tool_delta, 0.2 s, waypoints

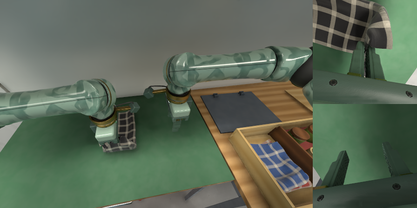R 61 369 269, 0 100 0, -16 0 99, 57. L -143 400 216, -1 100 3, 18 3 -98, 5. Base. Head -10 46. Camera 492, 0 72 69, 100 0 0

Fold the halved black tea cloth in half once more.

R500500500 L501484488499500500495 B500500500
